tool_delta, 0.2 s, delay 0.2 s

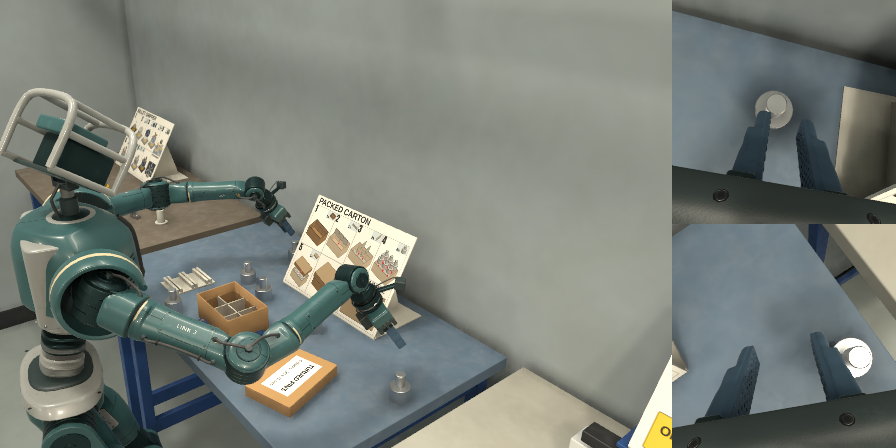R 149 833 1237, 52 84 17, 30 0 -95, 46. L -153 836 1857, 44 82 35, 63 -1 -78, 24. Base. Camera 958, 0 40 92, 100 -1 0

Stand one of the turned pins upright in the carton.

R500500500 L502493545500502500522 B500500500
